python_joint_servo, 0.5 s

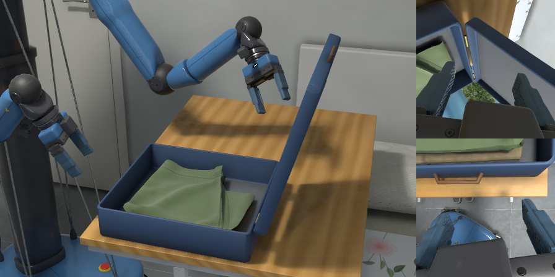R joints -9 -5 138 19 -108 -20, 417 -94 146, 35 36 -87, 64 -77 -6, 90. L joints 27 28 103 33 -96 86, 647 368 235, 67 -27 -69, 74 25 62, 76. Torso joints 648. Base. Camera 1593 -770 886, -64 61 -46, 69 72 -1
right.servo_j([-0.156, -0.083, 2.415, 0.323, -1.884, -0.353])
right.gripper.move(0.090)
left.servo_j([0.471, 0.496, 1.790, 0.578, -1.668, 1.495])
left.gripper.move(0.076)
torso.move(0.648)
base.move(0.000, 0.000, 0.000)

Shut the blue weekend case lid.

right.servo_j([-0.156, -0.082, 2.414, 0.323, -1.885, -0.353])
left.servo_j([0.557, 0.589, 1.661, 0.776, -1.583, 1.752])
left.gripper.move(0.079)
